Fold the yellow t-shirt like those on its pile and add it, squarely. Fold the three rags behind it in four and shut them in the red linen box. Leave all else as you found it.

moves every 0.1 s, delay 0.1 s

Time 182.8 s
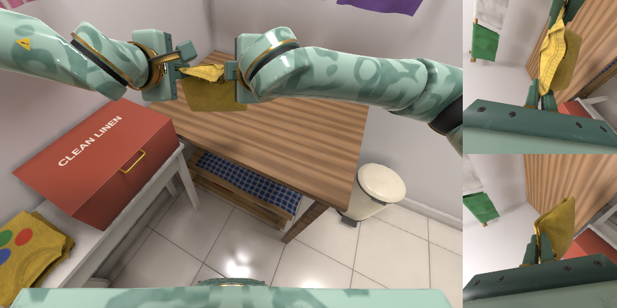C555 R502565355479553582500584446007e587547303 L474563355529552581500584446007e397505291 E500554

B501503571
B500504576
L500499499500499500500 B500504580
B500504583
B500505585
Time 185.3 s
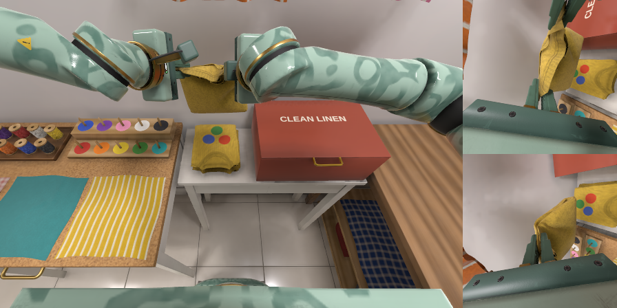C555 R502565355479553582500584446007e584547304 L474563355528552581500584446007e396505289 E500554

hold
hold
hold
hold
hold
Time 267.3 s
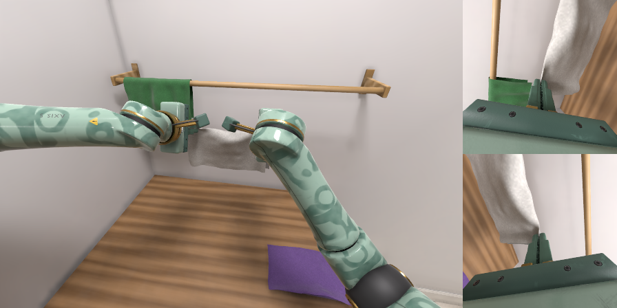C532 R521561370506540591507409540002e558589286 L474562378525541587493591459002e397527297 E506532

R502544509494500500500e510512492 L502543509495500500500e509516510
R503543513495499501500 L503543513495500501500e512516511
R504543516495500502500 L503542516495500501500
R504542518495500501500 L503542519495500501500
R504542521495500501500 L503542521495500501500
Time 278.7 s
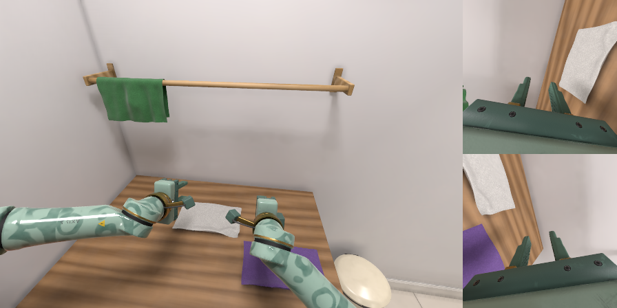C532 R522607358505541591507409540038e568611262 L461604372523541589494591460038e386560290 E506532

R500463503507499499500 L482457516507498499500
R500464502507500499500 L482456516507498499500
R500464503507500499500e500492511 L482457517507498500500
R500465503507499499500e501491512 L483458517507498500500
R502465504506499499500e501490512 L484458517507498499500
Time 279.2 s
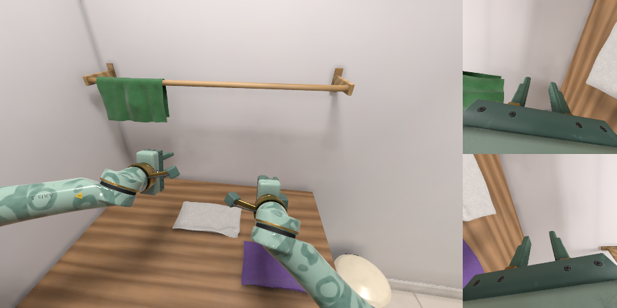C532 R522590359504530595505405530038e568609266 L452584380520530593496595470038e383553288 E506532

R504465504506500499500e500491512 L485457518507498499500
R507465505506500499500e502490512 L485457519508499499500
R510466506505500499500e505490512 L485459520508499499500
R514466507505500500500 L485458521508498499500
R517466507506500500500 L486458522508498499500
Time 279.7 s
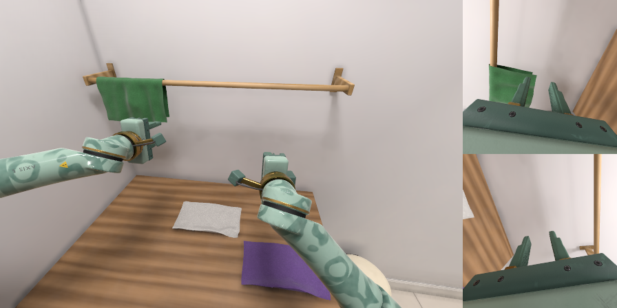C532 R525570362504519598502402519038e570602274 L443560391517516597498599484038e382546287 E506532

R519466508506500499500 L487458522508499499500e506487506
R521467509506500499500 L488459523507499499500
R522467509506500500500 L488458524507498499500
R522469509505500500500 L488461522507498500500
R514479505503500499500 L493475514505499500500
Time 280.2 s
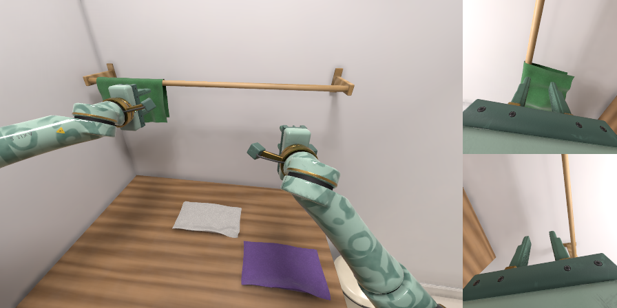C532 R536553366504509599502400509038e576595279 L436538404515503599500600497038e386540291 E506532

R505492501 L497490504
hold
hold
hold
hold
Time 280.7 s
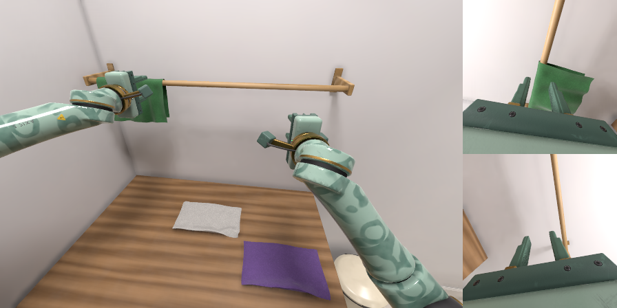C532 R538550367504507600501400507038e577594279 L435534406514500599500600500038e386540291 E506532

hold
L501500499
hold
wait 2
L500500506
L500500512
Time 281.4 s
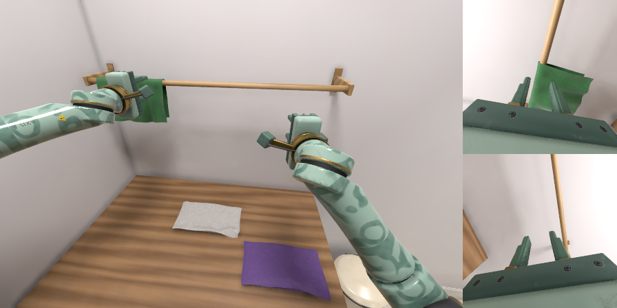C532 R538550367504507600501400507038e577594279 L435534406514500599500600500038e387540292 E506532

L501500515
L502500514
L502500514
L501500514
L502500514
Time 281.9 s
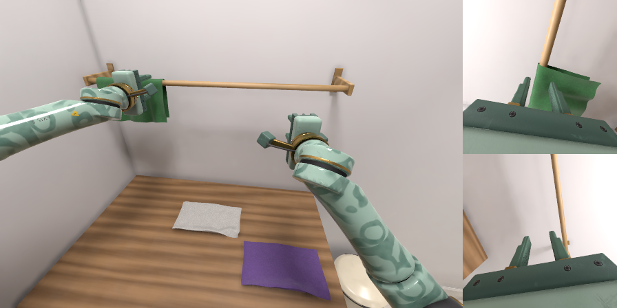C532 R538550367504507600501400507038e577594279 L436534414514500599500600500038e393540297 E506532

L502500514
L502500514
L502499513
L501499507
L501499502
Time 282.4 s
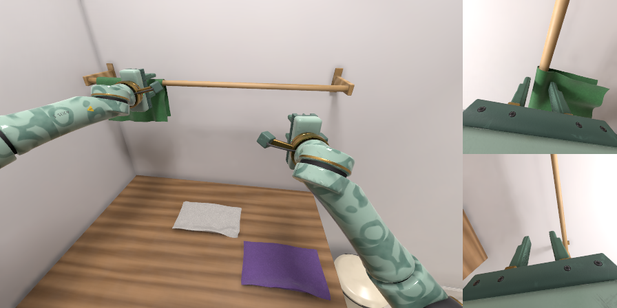C532 R538550367504507600501400507038e577594279 L437534422514500599500600500038e399539301 E506532

hold
hold
hold
L500499499500500500497
hold
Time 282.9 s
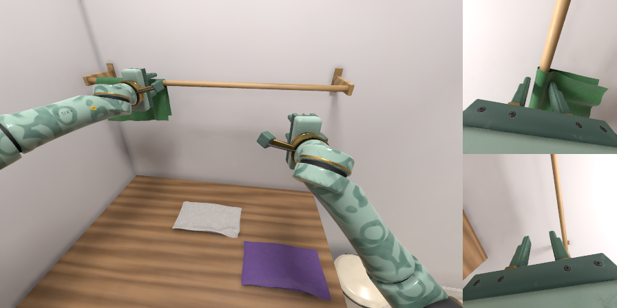C532 R538550367504507600501400507038e577594279 L437535422514500599500600500038e399539301 E506532

L500499499500500500497
hold
L500500499500500500497
hold
L500499499500500500497
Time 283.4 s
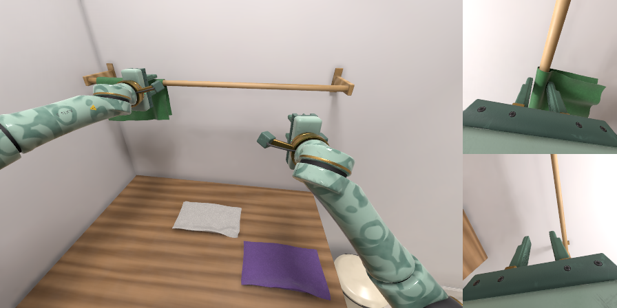C532 R538550367504507600501400507038e577594279 L437535422514500599500600500030e399539301 E506532

hold
L500499500500500500497
hold
L500499499500500500497
hold
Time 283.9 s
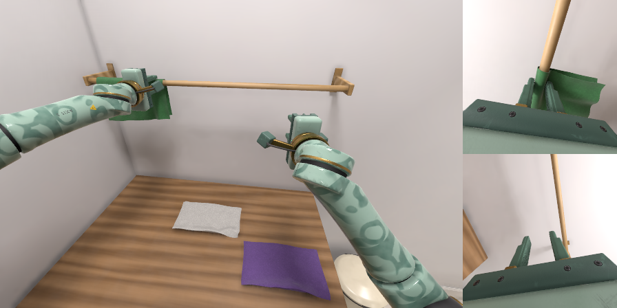C532 R538550367504507600501400507038e577594279 L437534422514500599500600500021e399539301 E506532

hold
hold
hold
hold
hold
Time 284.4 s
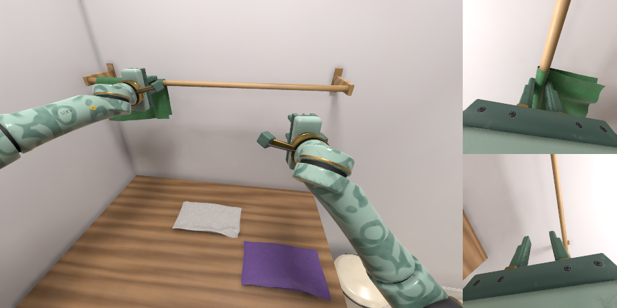C532 R538550367504507600501400507038e577594279 L437534422514501599500600500021e399539301 E506532

hold
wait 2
L508500498
L516500497
L521499497500500500497
L520499497500500500496
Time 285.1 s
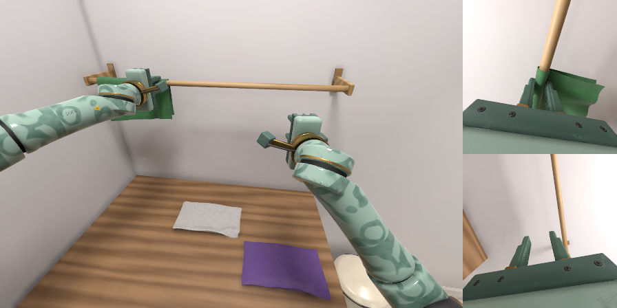C532 R538550367504507600501400507038e577594279 L441535421514500599500600500021e400539302 E506532

L521499497500501500509
L524499496e507498503
L524499496e508498504
L522499497e508500503
L521499497e509501504
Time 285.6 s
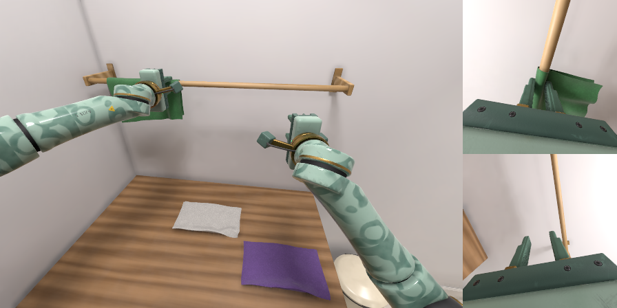C532 R538550367504507600501400507038e577594279 L452535419514501599500600500021e405540304 E506532

L520499497e508500503
L514499498e506500503
R501499500 Le503501502
hold
hold
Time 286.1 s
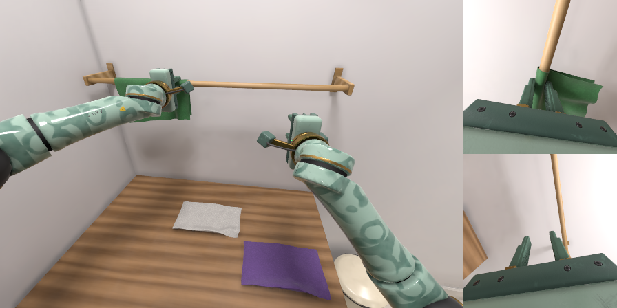C532 R538549367504507600501400507038e577594279 L457534419515500599500600500021e407540305 E506532

hold
hold
hold
L512499498
L524499496
L531499496
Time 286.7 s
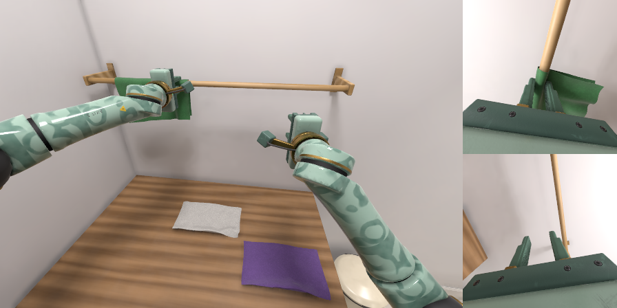C532 R538549367504507600501400507038e578594279 L458534418514500599500600500021e408540305 E506532

L531500496e517499506
L530500495e517498506
L530500495e518499506
L531500496e519501506
L531500496e520501506
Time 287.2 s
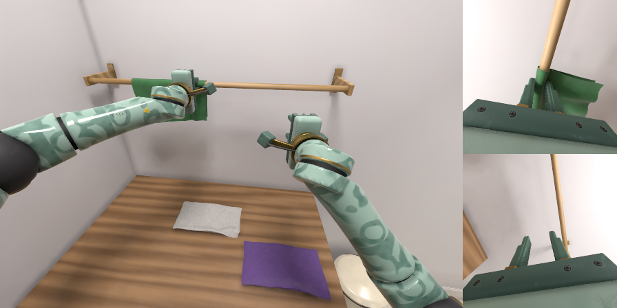C532 R538550367504507600501400507038e578594279 L473535416514500599500600500021e416540308 E506532

L530500496e521501506
L530500496e520500504
L530500496e522500504
L530500496e523500504
L530500496e523500503
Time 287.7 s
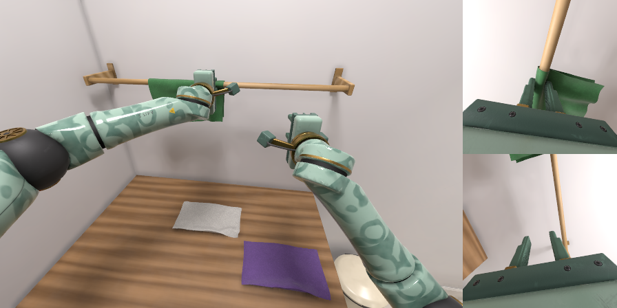C532 R538550367504507600501400507038e578594279 L490535414514500599500600500021e429540311 E506532

L531500496e524500503
L531500496e525500502
L531500496
L530500496
L529500496
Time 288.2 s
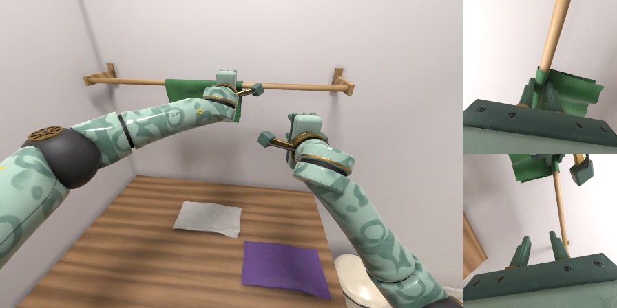C532 R538549367504507600501400507038e578594279 L504534411514500599500600500021e441540312 E506532

L519500498
L509500499
L502500500
hold
hold
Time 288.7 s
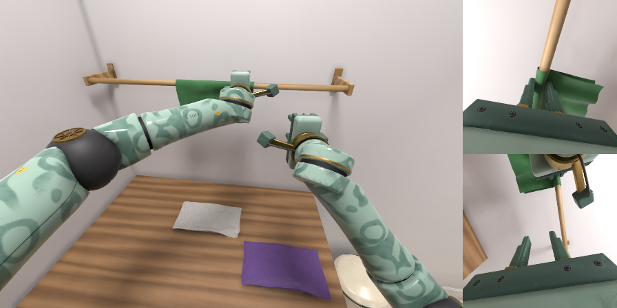C532 R538550367504507600501400507038e578594279 L510534410514500599500600500021e445540312 E506532

L501500500500500500517
hold
hold
hold
hold
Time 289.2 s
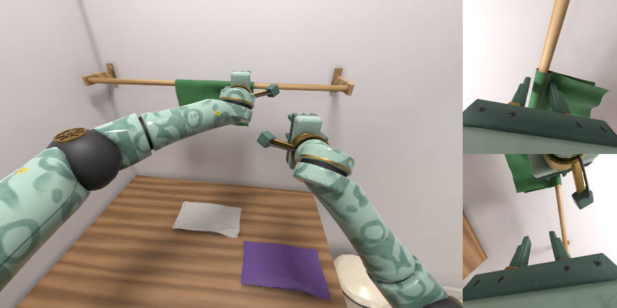C532 R538550367504507600501400507038e577594279 L511535410514500599500600500038e445541311 E506532

hold
hold
hold
hold
hold
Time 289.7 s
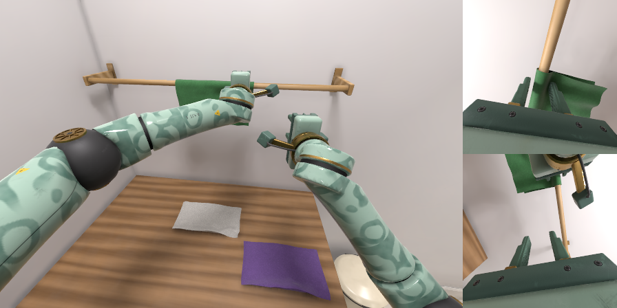C532 R538550367504507600501400507038e577594279 L510534410514500599500600500038e445540312 E506532

L499499500
hold
hold
L500499499
hold
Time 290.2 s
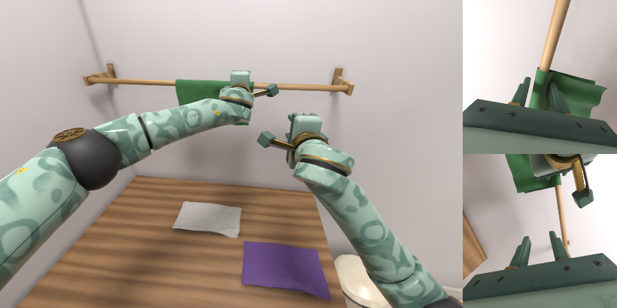C532 R538550367504507600501400507038e577594279 L510534411514500599500600500038e445540312 E506532

hold
R500494504501500500500 L496499483
R499489510 L492499468
R497486512502500500500 L487498467e469502500
R496486513 L486498475e474500499
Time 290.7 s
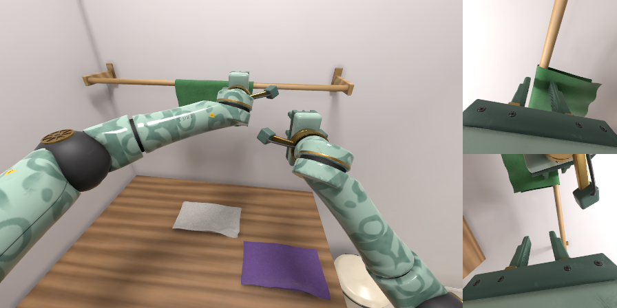C532 R538548369504507600501400507038e577593281 L509534404515500599500600500038e439542312 E506532

R494487515501500500500 L483499485500501500500e475500498
R489486518501500500500 L477500492500502500500e472501497
R482485520502500500500 L469500496e467500494
R478487520 L463500497500502500500
R476487520502500499500 L461499499500502500500
